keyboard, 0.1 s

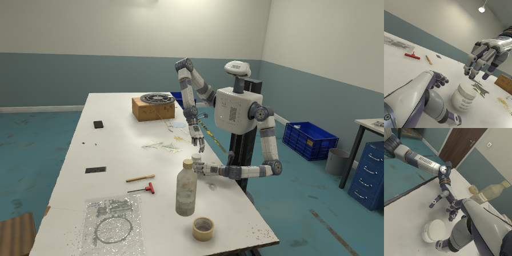R 80 694 1362, 0 100 0, 42 0 -91, 74, tips 15 2 124, 24 91 126, 6 92 125, -10 40 66, -21 39 59. L 112 775 1296, -39 37 84, 92 19 34, 86, tips 15 4 124, 21 -97 125, 4 -98 125, -12 -98 122, -27 -98 106. Base. Camera 822, 2 38 92, 100 -6 0

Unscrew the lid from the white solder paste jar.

R> f7 L> a5 f2 w9
